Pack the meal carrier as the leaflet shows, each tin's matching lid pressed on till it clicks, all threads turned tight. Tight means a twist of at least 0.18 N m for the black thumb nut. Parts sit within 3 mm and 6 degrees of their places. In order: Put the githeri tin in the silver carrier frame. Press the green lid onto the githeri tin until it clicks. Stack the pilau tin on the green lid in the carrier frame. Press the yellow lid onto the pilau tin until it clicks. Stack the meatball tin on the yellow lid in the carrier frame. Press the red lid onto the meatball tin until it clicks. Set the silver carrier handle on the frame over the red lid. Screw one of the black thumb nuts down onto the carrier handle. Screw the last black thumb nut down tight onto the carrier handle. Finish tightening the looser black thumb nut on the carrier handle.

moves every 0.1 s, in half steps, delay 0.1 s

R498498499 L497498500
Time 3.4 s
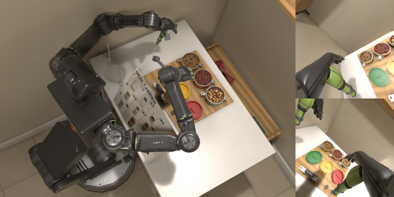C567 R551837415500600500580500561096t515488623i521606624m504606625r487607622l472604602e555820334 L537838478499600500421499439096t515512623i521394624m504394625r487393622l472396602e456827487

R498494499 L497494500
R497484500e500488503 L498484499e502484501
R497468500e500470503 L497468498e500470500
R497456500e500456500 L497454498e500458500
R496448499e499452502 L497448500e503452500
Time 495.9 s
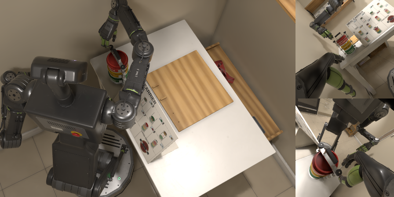C567 R465850474501600500441500419031t515524624i523570625m506570625r490540566l479539560e506801429 L385878427535593513414537466096t515512623i521394624m504394625r487393622l472396602e353860345

R501532498
R501536498
R501528498
R501516498
R501506498501500498500
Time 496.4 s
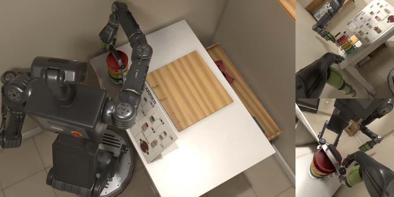C567 R465859474500600500441500419031t515524624i523570625m506570625r490540566l479539560e505805429 L385878428535593513414537466096t515512623i521394624m504394625r487393622l472396602e353860345

hold
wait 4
R502496497
hold
hold
hold
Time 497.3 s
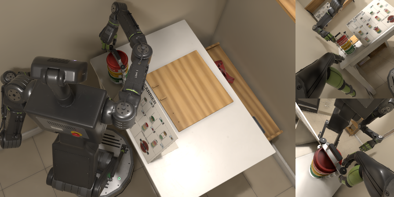C567 R465859474501600500441501420031t515524624i523570625m506570625r490540566l479539560e505805429 L385878427535593513414537466096t515512623i521394624m504394625r487393622l472396602e353860345

Rt500512500i500489500m500488500
R501500498500500503500
Rt500509500i500491500m500492500
Rt501510497i499498499m500497497r500500499l500500499
Rt503524490i498492496m499490494r500500497l501500497
Rt504534484i498487494m499485491
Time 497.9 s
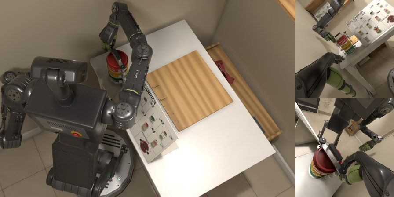C567 R465859474500600500441500419019t515529625i524563626m506564626r490540566l479539560e505805429 L385878427535593513414537466096t515512623i521394624m504394625r487393622l472396602e353860345

Rt504534484i498485494m499484492r500500497
Rm500483492r500500497l501500497
Ri497485494
Rt505533484r500500497
R500496497500506500500r500501497l500500498
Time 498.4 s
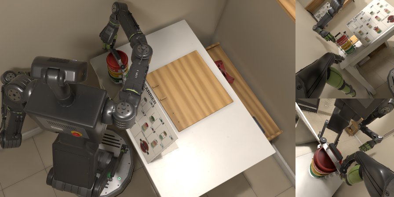C567 R465859474500600500441500419017t514532624i524563625m506564625r490540561l479539555e505805429 L385878428535593513414537466096t515512623i521394624m504394625r487393622l472396602e353860345

R501496498500536500500
R502496497500562500500e571510479
R502496497500548503500r500501498l500501498
hold
Rt513533485m498480490
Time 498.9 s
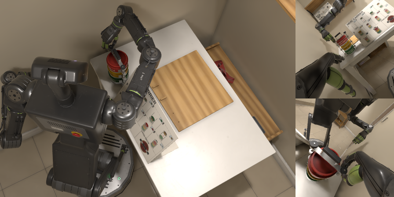C567 R466859474500600500419500441016t508532623i524562624m507566625r490541558l479539553e515807426 L386878427535593513414537466096t515512623i521394624m504394625r487393622l472396602e352860345

Rr499501499l500501499
Rt511525490i498490496m498484493
Rt503509498i499496499m500495499r500501500
Rt499499500i500501500m501501500r501499501l500499501
Rt499497500i500503500m501503500
Rt499496500i500505500m501505500
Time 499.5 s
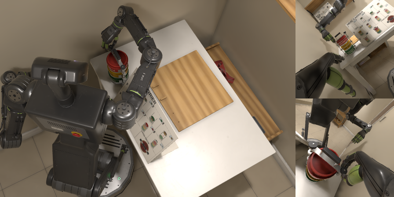C567 R466859474499600500419500442019t509531624i524562624m507566626r490542557l478541551e516807425 L385878427535593513413537467096t515512623i521394624m504394625r487393622l472396602e352860345

Rt503489500i500511500m500509499r500499502l501499502
Rt505491501i499511501m500505500r499499506l501499505
Rt505494501i500505501m499502500
Rt504499500
Rt502500500i500498500r500500502l500500502
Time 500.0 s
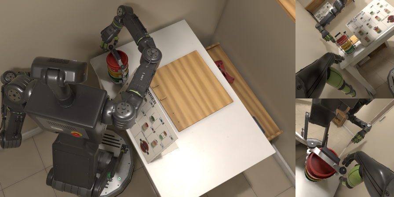C567 R465859474499600500419500442039t512520624i524575625m507574625r490540562l479539556e516807426 L385878428535593513414537466096t515512623i521394624m504394625r487393622l472396602e352860345

Rr500500502l500500502
Rr500500502
Rt501500500r500500502l500500502
R501490498
R502480497
R501462496
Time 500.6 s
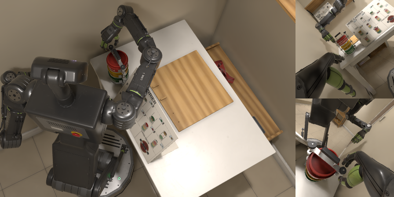C567 R465858474500600500419500442038t515520624i524573625m506573625r490540566l478539560e516807426 L385878428535593513414537466096t515512623i521394624m504394625r487393622l472396602e352860345

R502446497
R503424500e501456506
R508412503
R524412512
R535422520
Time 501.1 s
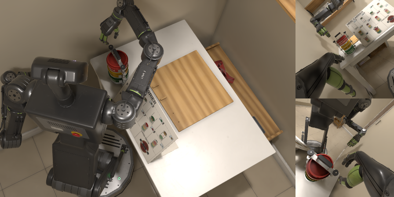C567 R466840475499600501419500442038t515520624i524573625m506573625r490540566l478539560e517798426 L385878427535593513414537466096t515512623i521394624m504394625r487393622l472396602e352860345

R532442520
R522466513
R512484504
R504494498501500498500
hold
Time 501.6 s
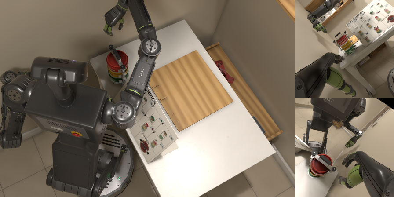C567 R472830479499600500419500442038t515520624i524573625m506573625r490540566l478539560e513791427 L385878428535593513414537466096t515512623i521394624m504394625r487393622l472396602e352860345

R501498498
R501498498
hold
hold
hold
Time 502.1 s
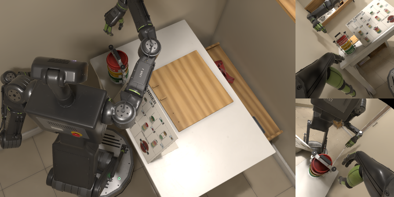C567 R472830479500600501419500442038t515520624i524573625m506573625r490540566l478539560e513791427 L385878427535593513414537466096t515512623i521394624m504394625r487393622l472396602e352860345

hold
hold
hold
hold
hold
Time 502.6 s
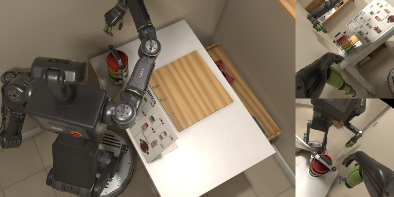C567 R472830479500600500418500442038t515520624i524573625m506573625r490540566l478539560e513791427 L385878427535593513414537466096t515512623i521394624m504394625r487393622l472396602e352860345

done
